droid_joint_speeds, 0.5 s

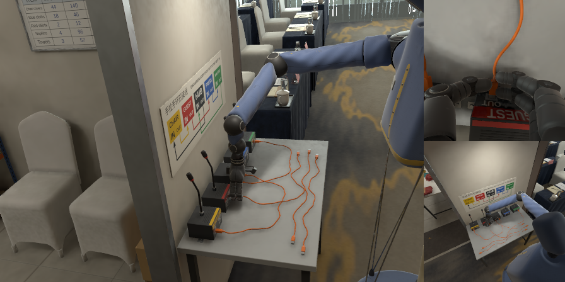R joints 83 18 -107 86 -67 -8 69, 794 9 29, 6 3 -100, 2 100 3, 5, tips 0 -16 159, 15 11 160, -15 13 161. Torso joints 828. Base. Camera 531 1491 1085, 21 -87 -45, -98 -18 -10

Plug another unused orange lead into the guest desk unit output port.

[0.00, -0.02, 0.00, -0.07, 0.00, 0.03, -0.05, 1.00, 0.000, 0.000, 0.000, 0.000, 0.000, 0.000, 0.000, 0.000, 0.000, 0.000, 0.000, 0.000, 0.000]
